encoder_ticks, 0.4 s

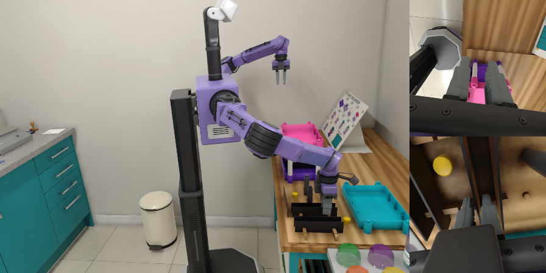R joints 82 80 68 111 -81 -75 -113, 406 -382 866, -1 1 -100, 20 98 0, 15. L joints 134 72 69 106 -21 -136 -21, 440 360 1219, 0 0 -100, 96 -28 0, 25. Torso joints 836. Base. Camera -27 -1362 1550, 0 94 -33, 100 -4 -9
2986,2957,2824,3311,1124,1195,757,15,3570,2870,2835,3253,1813,502,1808,25,836,0,0,2048

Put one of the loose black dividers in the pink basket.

2986,2957,2823,3310,1124,1197,756,0,3570,2870,2835,3252,1812,502,1807,25,836,0,0,2048
